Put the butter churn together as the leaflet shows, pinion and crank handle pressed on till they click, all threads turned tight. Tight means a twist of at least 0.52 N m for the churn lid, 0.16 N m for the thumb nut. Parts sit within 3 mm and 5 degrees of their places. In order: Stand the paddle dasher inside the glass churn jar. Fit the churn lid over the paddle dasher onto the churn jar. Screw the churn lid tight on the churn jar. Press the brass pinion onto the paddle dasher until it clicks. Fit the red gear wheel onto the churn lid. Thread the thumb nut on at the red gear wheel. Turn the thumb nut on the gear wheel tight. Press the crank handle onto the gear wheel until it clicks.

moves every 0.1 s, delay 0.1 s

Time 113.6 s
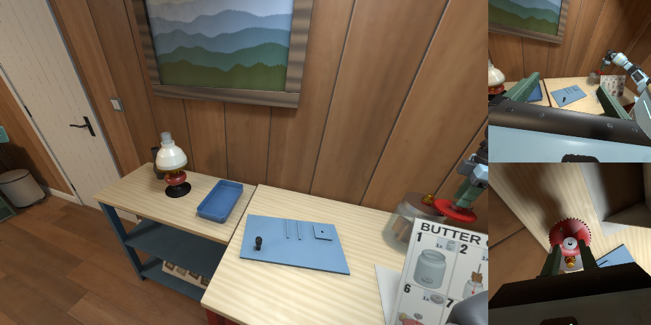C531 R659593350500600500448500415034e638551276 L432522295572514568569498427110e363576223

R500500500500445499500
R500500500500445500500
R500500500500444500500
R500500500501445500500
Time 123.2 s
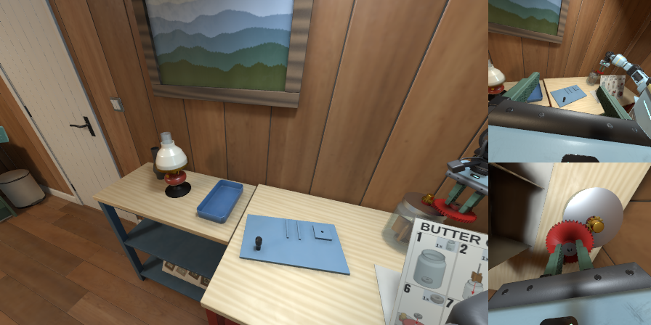C531 R659599349500600500482500598025e638551275 L432522295572514568569498427110e363576223

R499501501500551500500
R499501501500553500500
R499501501500553501500
R499501501500553501500
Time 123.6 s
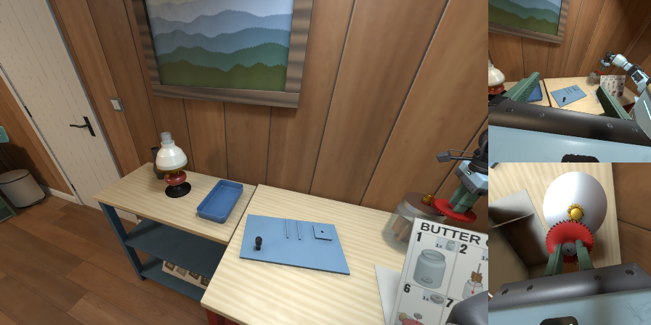C531 R659599349500600500554500584025e638552275 L432522295572514568569498427110e363576223

R499501501499553501500
R499501501499553501500
R499501502500553501500
R499501502500553501500
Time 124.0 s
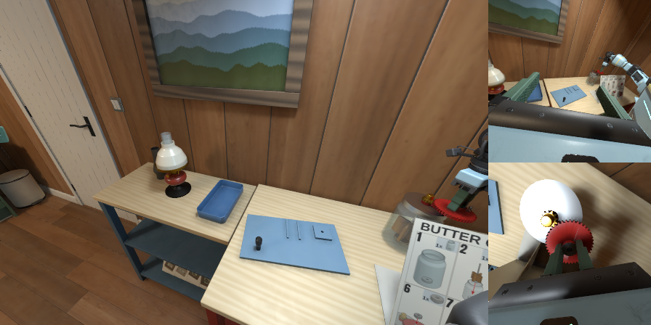C531 R659599349500600500595500531025e638552276 L432522295572514568569498427110e363576223

R499501502500553501500
R499501501500553501500
R500501502500553501500
R500501502500552501500
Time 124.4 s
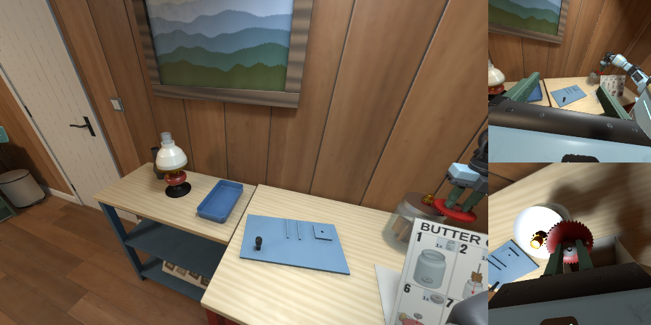C531 R659599349501600500584499446025e638552276 L432522295572514568569498427110e363576223

R499501501500552501500
R499501501500553501500
R500501502500553501500
R500501501500553500500
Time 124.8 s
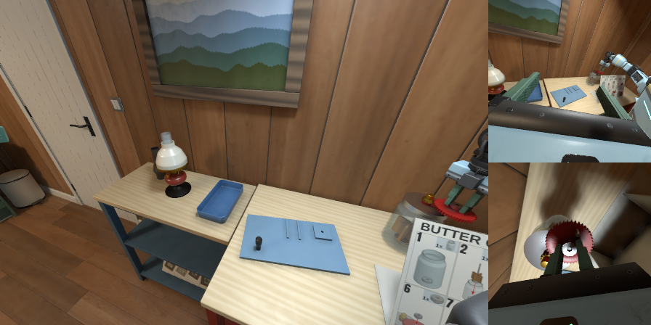C531 R659599349500600500522499402025e638552276 L432522295572514568569498427110e363576223

R500501501500553500500
R500501501500552501500
R500501501500552500500e501496500
R500501501500553500500
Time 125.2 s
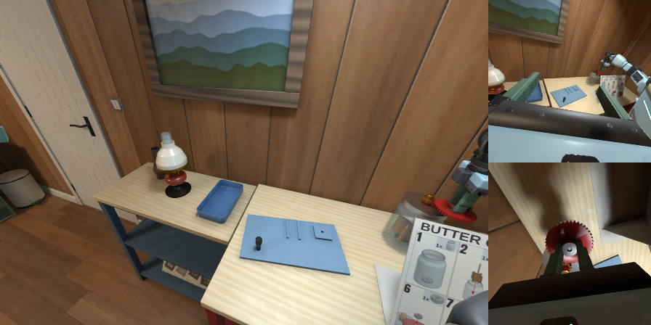C531 R659599349500600500446500416025e638553276 L432522295572514568569498427110e363576223

R500501501500554501500
R500500501500549501500
R500500501500531500500
hold
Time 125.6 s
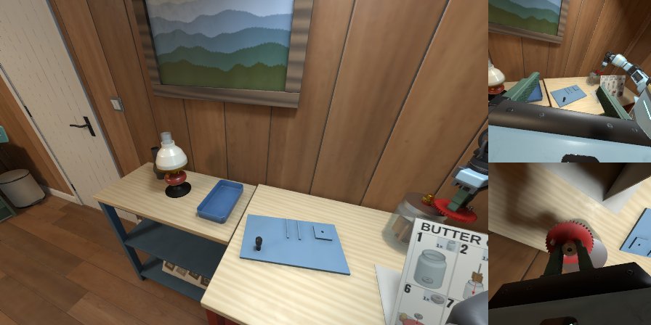C531 R659599349500600500404500473025e638552276 L432522295572514568569498427110e363576223

hold
hold
R500500501500500500510
R500500501500500500509
hold
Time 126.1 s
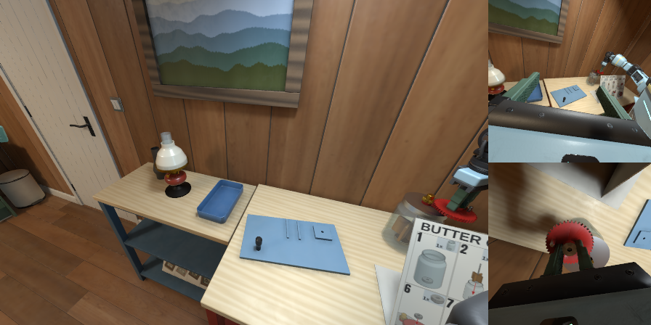C531 R659599349500600500403500477029e638552276 L432522295572514568569498427110e363576223

hold
R500494500500495500500
R500484500500487500500
R500482500500474500500
